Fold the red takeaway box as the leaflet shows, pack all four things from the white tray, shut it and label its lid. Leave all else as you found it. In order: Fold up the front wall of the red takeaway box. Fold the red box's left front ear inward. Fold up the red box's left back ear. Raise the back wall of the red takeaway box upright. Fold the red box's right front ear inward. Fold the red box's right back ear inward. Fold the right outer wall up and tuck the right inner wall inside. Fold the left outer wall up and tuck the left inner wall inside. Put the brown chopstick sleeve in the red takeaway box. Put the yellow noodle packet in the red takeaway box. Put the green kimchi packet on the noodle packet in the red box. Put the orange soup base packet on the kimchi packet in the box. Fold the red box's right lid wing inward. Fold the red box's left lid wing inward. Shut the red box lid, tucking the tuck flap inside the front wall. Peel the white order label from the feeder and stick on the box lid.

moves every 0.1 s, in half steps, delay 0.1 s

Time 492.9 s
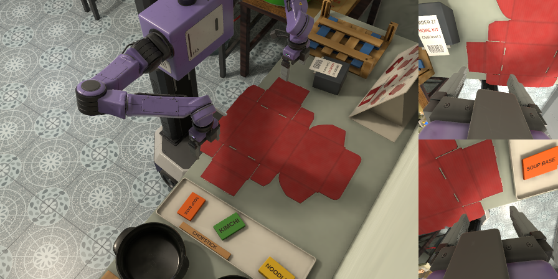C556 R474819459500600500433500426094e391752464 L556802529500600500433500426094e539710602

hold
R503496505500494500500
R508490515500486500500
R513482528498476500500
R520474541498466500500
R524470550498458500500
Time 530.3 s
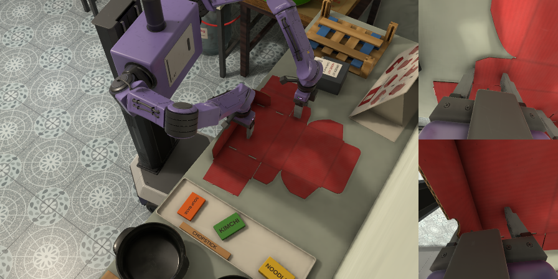C556 R505847494496600503585505448072e462749436 L567846516497600494450493414061e532744577

L494468483
L491468479498502500500
L492472481
L503484497
L516500517e508504527
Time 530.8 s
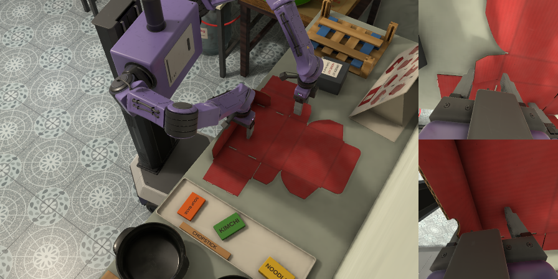C556 R505847494496600503585504448072e462749436 L565838514497600494449493414061e530740577

L522522526499500502500
L518540523
L510548508
L503546495
R496530501 L497532486
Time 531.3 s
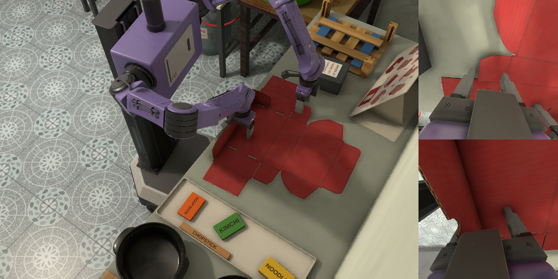C556 R505847494496600503585504448072e462749436 L568842518496600493449492415060e532742581

L494516481
L496504482
L499496488
L499484488
R496530501 L496472484
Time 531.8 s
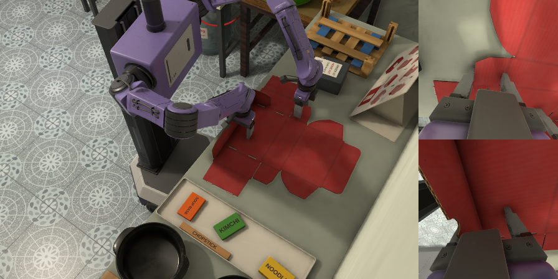C556 R505847494496600503585505448072e462749436 L566845516496600493449492414061e532744578

L493462477
L487458470
L480458459
L475462453
L470476443
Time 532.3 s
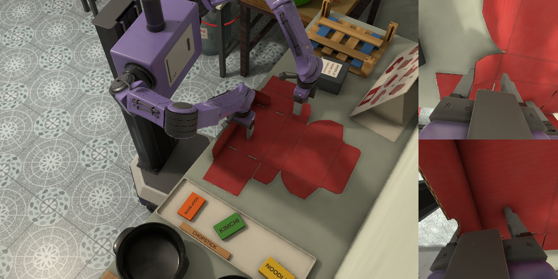C556 R505847494496600503585505448072e462749436 L565838513497600493449493414061e529739577

L469488439
L470496441e490506467
L471504445499500502490
L474516449
L477528452500500502490
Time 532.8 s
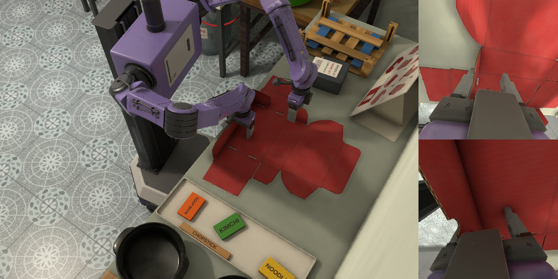C556 R505847494496600503585505448072e462749436 L557833501496600493449492414050e527738570

L482542459
L486550468500500500490
L493552477
L496548484
L502534491
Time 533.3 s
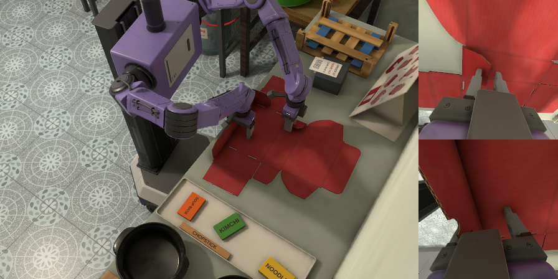C556 R505847494496600503585505448072e462749436 L552840492496600493449492414030e526744562

L503520495
hold
L504504499500500500496
hold
hold
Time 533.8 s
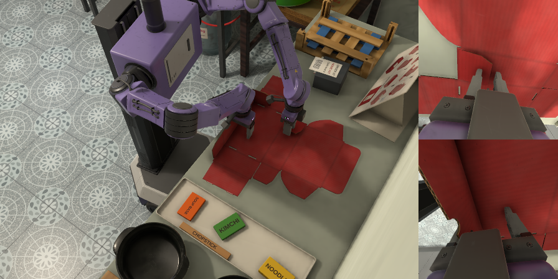C556 R505847494496600503585505448072e462749436 L552844492496600493449492414026e526746560

hold
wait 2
L506506499
hold
hold
R496530501507498511497 L504502499
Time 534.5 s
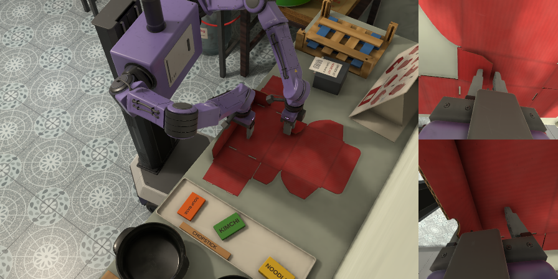C556 R505847494496600503585505448072e462749436 L552844492496600493449492414026e526746560

L506484499500508500500
L506460501502518500500
L508432500501530498500
L509416502503540497500e498468527
L511424504503544497500
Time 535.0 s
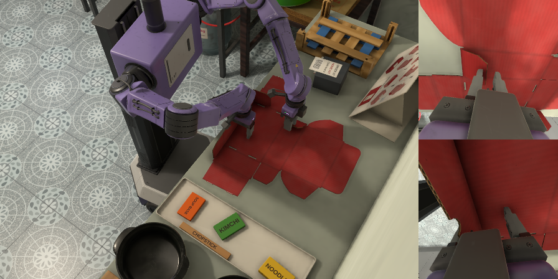C556 R505847493496600503585505448069e462749436 L552838492497600494441493419027e525743562

L514444509503546497540
L515468511502546500540
L517480512502546500540
L517490512502546500535
L518494514500548500500
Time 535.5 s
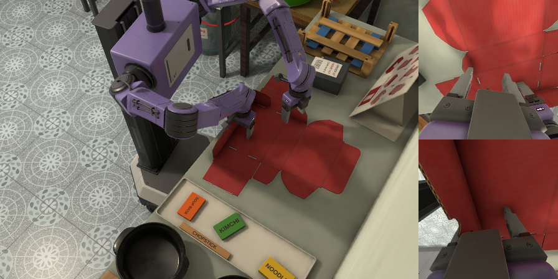C556 R505847493496600503585505448070e462749436 L555825495497600496415496447083e526739567

L516498515500548500500
L518500514500546502500
L516502515502546501500e516516517
L518504514502546500500
L518504514502546500500
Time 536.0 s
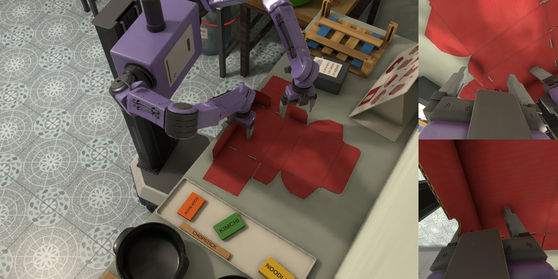C556 R505847493496600503585505448070e462749436 L557824498496600498402496480094e529741571

L518504514502546500500
L518502514502546501500
L518504514500546502500
L518506516500546502500
L518506516500546500500
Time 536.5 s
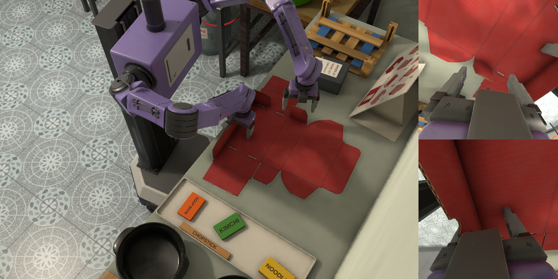C556 R505847493496600503585505448070e462749436 L560824502496600500401496515094e531744575

L518510514502546500500e512520516
L518516514502546500500
L513534513502540500500
L511548510500530500500
L506566507500518500500
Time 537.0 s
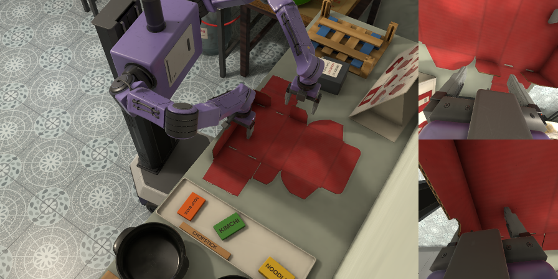C556 R505847493496600503585505448070e462749436 L563827506497600502412496547094e534748578

L503570503
L494554508
L486530509
L488512509
L495504505500500502500
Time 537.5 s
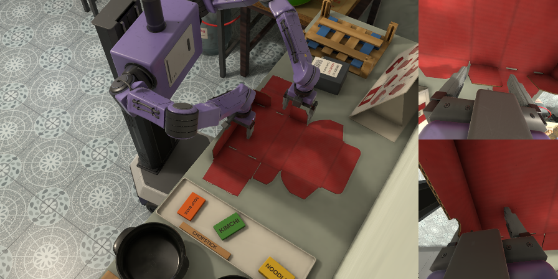C556 R505847493496600503585505448069e462749436 L561838508497600502415496552094e535752579

hold
L502504500
hold
hold
L498500500
L495496503
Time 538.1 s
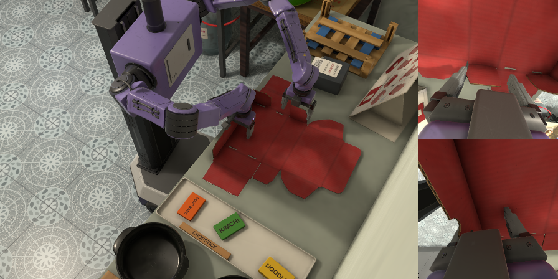C556 R505847493496600503585505448069e462749436 L560838508497600502415496552094e535752579

L489488507
L484482510
L475476516
L470474519e497476530
L466478522e497478531
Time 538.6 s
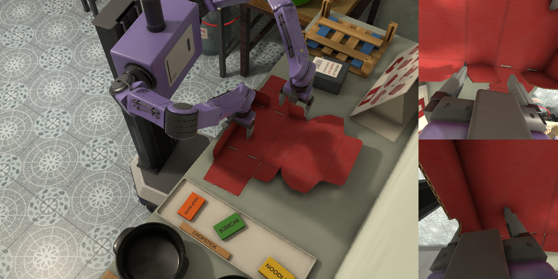C556 R505847494496600503586505449069e462749436 L557833510498600502415497552094e535748582

L464482521e497480530
L462486523
L460492524
L461498526
L461504526
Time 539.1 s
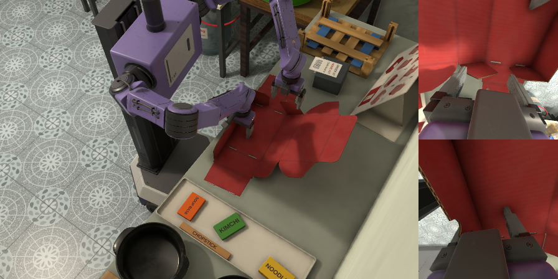C556 R505847494496600503586505449069e462749436 L550828514499600501415499552094e534742589

L461510526
L463516525
L468522522
L474524520
L481526517
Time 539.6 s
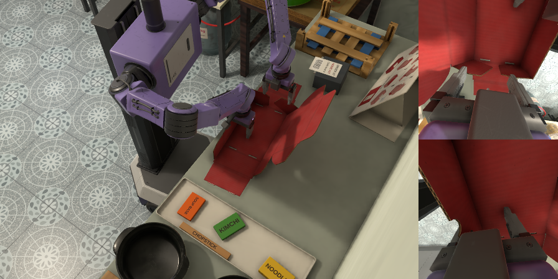C556 R505847494496600503586505449069e463749436 L542826519500600500415500552094e532738594

L487528513
L494526510
hold
hold
hold
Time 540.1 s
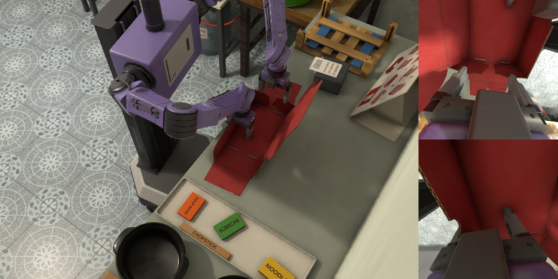C556 R505847494496600503586505449069e463749436 L539827521500600500415500552094e531737596

L497526507e508516498
L491530512
L485532516
L486532518
L487532515
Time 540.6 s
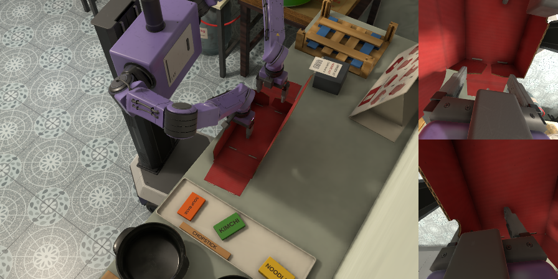C556 R505847494496600503586505449070e463750436 L536828522500600500415500552094e531738597

L489534515506498507500
L494534510503494503500
L499534504500492502500
L501532504500492502500
L500532502
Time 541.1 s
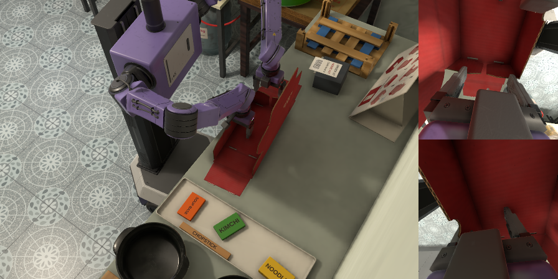C556 R505847494496600503586505449070e462749436 L534829524500600499414501551093e531737599

hold
hold
R498518499
R498506499
R499488496506500509500
R500472492503496505512
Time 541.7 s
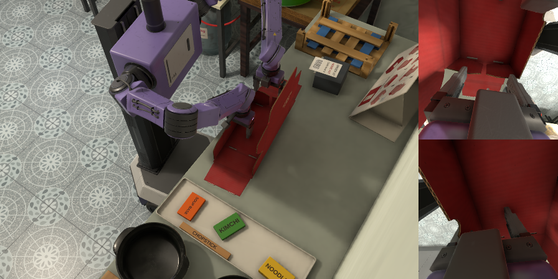C556 R505847494496600503586505449070e462749436 L534829524500600500414500550093e531737599

R502462481502494501500
R499462469500494498519e468486479
R481474443497496497500e446490461
R463484418497498497500e422494446
R447488397497500497500e397498436
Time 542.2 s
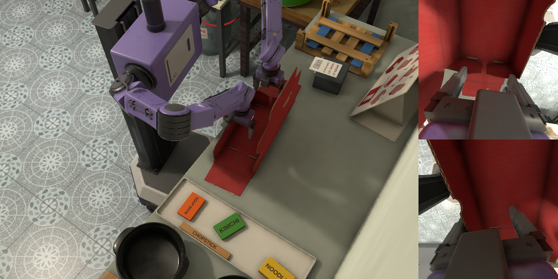C556 R503840489496600503588505452094e456746432 L534829524499600500413500550093e531737599

R442490390497500497500e385502438
R447492397497500497500e387510446
R462494408498500499494e405514461
R492496430e444514478
R524500451498500500482
